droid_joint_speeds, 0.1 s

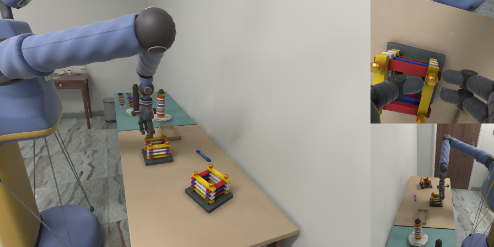R joints 109 36 -120 127 -66 1 81, 591 -155 120, 0 1 -100, -10 99 1, 23, tips 0 -24 159, 15 22 160, -15 22 160. Torso joints 674. Base. Camera 355 -1170 644, 38 84 -40, 92 -39 5

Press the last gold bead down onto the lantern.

[-0.03, -0.11, 0.06, -0.02, -0.01, 0.01, 0.10, 0.85, 0.000, 0.000, 0.000, 0.000, 0.000, 0.000, 0.000, 0.000, 0.000, 0.000, 0.000, 0.000, 0.00]
